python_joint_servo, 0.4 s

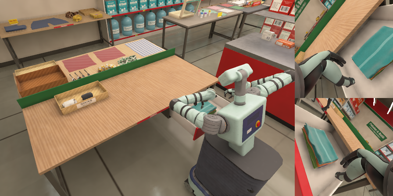R joints 89 134 -115 137 -39 3 116, 367 -392 772, 17 7 -98, 89 41 18, 24, tips 13 20 104, 18 57 105, 4 56 105. L joints 95 24 -71 119 101 -136 157, 422 -55 796, -10 0 -100, -100 1 10, 48, tips 13 -9 104, 17 -70 105, 4 -69 106. Torso joints 111. Base. Camera -219 959 1814, 62 -45 -64, -59 -81 0
right.servo_j([1.545, 2.334, -2.002, 2.397, -0.679, 0.052, 2.017])
right.gripper.move(0.024)
right.move_thumb(0.013, 0.020, 0.104)
right.move_index(0.018, 0.057, 0.105)
right.move_middle(0.004, 0.056, 0.105)
left.servo_j([1.654, 0.426, -1.241, 2.078, 1.757, -2.368, 2.744])
left.gripper.move(0.048)
left.move_thumb(0.013, -0.009, 0.104)
left.move_index(0.017, -0.070, 0.105)
left.move_middle(0.004, -0.069, 0.106)
torso.move(0.111)
base.move(0.000, 0.000, 0.000)

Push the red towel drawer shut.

right.servo_j([1.971, 2.563, -2.396, 2.218, -0.477, 0.499, 1.300])
right.gripper.move(0.012)
right.move_thumb(0.013, 0.026, 0.104)
right.move_index(0.018, 0.050, 0.105)
right.move_middle(0.004, 0.048, 0.105)
left.servo_j([1.646, 0.425, -1.240, 2.075, 1.749, -2.367, 2.737])
left.move_index(0.018, -0.069, 0.106)
left.move_middle(0.004, -0.070, 0.106)
torso.move(0.112)
